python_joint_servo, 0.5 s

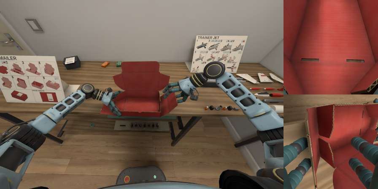R joints 38 58 -28 112 97 -85 -42, 450 -183 951, 8 60 -80, 11 79 60, 58, tips 18 -38 131, 19 37 131, -19 37 131, -19 -38 131. L joints 49 41 -59 75 121 -70 5, 504 90 842, -10 -86 -50, -99 12 1, 112, tips 18 91 116, 19 -80 122, -19 -77 124, -19 79 123. Torso joints 643. Base. Head -4 48. Camera 127 -7 1342, 67 -4 -74, -7 -100 0
right.servo_j([0.670, 1.011, -0.496, 1.953, 1.690, -1.478, -0.735])
right.gripper.move(0.058)
right.move_thumb(0.018, -0.038, 0.131)
right.move_index(0.019, 0.037, 0.131)
right.move_middle(-0.019, 0.037, 0.131)
right.move_ring(-0.019, -0.038, 0.131)
left.servo_j([0.855, 0.708, -1.023, 1.304, 2.113, -1.213, 0.095])
left.gripper.move(0.112)
left.move_thumb(0.018, 0.091, 0.116)
left.move_index(0.019, -0.080, 0.122)
left.move_middle(-0.019, -0.077, 0.124)
left.move_ring(-0.019, 0.079, 0.123)
torso.move(0.643)
base.move(0.000, 0.000, 0.000)
head.move(-0.067, 0.839)

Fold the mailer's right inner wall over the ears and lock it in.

right.servo_j([0.754, 0.942, -0.531, 1.885, 1.658, -1.529, -0.724])
right.gripper.move(0.057)
right.move_thumb(0.018, -0.036, 0.132)
right.move_ring(-0.019, -0.036, 0.131)
left.servo_j([0.842, 0.694, -1.028, 1.282, 2.107, -1.210, 0.071])
left.move_thumb(0.019, 0.090, 0.117)
left.move_index(0.019, -0.074, 0.125)
left.move_middle(-0.019, -0.069, 0.128)
left.move_ring(-0.019, 0.069, 0.128)
torso.move(0.642)
